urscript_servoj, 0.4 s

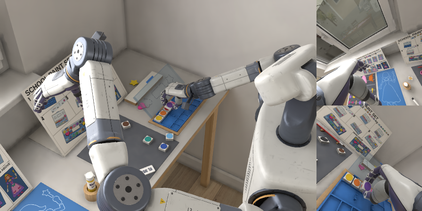R joints -35 70 5 104 5 -33 74, 450 -553 49, 23 -16 -96, 90 -34 27, 25, tips 15 27 125, 25 66 125, 7 67 125, -10 43 56, -22 42 51. L joints 109 9 -73 70 69 -97 57, 625 -10 518, 0 0 -100, -100 0 0, 96, tips 15 12 123, 21 -106 124, 4 -106 125, -13 -107 122, -28 -104 102. Torso joints 659. Base. Camera 204 746 1310, 16 -70 -69, -98 -21 -1
servoj([-0.6065, 1.2148, 0.0919, 1.8117, 0.0873, -0.5842, 1.2888]) # right
rq_move(190) # right
set_thumb([0.015, 0.027, 0.125]) # right
set_index([0.025, 0.066, 0.125]) # right
set_middle([0.007, 0.067, 0.125]) # right
set_ring([-0.010, 0.043, 0.056]) # right
set_little([-0.022, 0.042, 0.051]) # right
servoj([1.9084, 0.1644, -1.2716, 1.2247, 1.1994, -1.6895, 0.9935]) # left
rq_move(0) # left
set_thumb([0.015, 0.012, 0.123]) # left
set_index([0.021, -0.106, 0.124]) # left
set_middle([0.004, -0.106, 0.125]) # left
set_ring([-0.013, -0.107, 0.122]) # left
set_little([-0.028, -0.104, 0.102]) # left
set_torso([0.659])
set_base([0.000, 0.000, 0.0000])

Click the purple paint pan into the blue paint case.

servoj([-0.6934, 1.1514, 0.2179, 1.6390, 0.0192, -0.3654, 1.2609]) # right
rq_move(228) # right
set_thumb([0.018, 0.049, 0.118]) # right
set_index([0.022, 0.054, 0.122]) # right
set_middle([0.006, 0.058, 0.122]) # right
set_little([-0.021, 0.041, 0.051]) # right
servoj([1.9086, 0.1641, -1.2720, 1.2235, 1.1993, -1.6897, 0.9925]) # left
set_base([0.000, 0.000, -0.0002])
